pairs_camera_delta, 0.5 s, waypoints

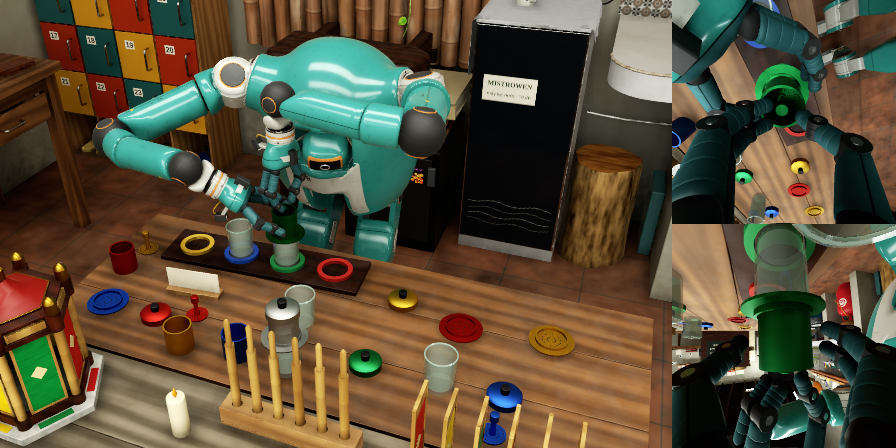R -119 -10 1560, 85 46 24, 6 -54 84, 76, tips 0 -47 145, 12 46 147, -12 46 147. L -112 -51 1535, 1 84 54, 68 -41 61, 23, tips 0 21 146, 12 -19 147, -12 -19 147. Base. Camera 1723, -2 -84 -54

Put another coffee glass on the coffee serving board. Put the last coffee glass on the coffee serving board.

R: position x=-40 y=-34 z=-22 rotation rx=+1.3 ry=-0.3 rz=+12.6 grip=+1 thumb thumb_x=+0 thumb_y=+0 thumb_z=+0 index index_x=+0 index_y=+0 index_z=+0 middle middle_x=+0 middle_y=+0 middle_z=+0 | L: position x=+50 y=+20 z=-65 rotation rx=-0.2 ry=-8.0 rz=-5.0 grip=+53 thumb thumb_x=+0 thumb_y=+26 thumb_z=+0 index index_x=+0 index_y=-27 index_z=+0 middle middle_x=+0 middle_y=-27 middle_z=+0
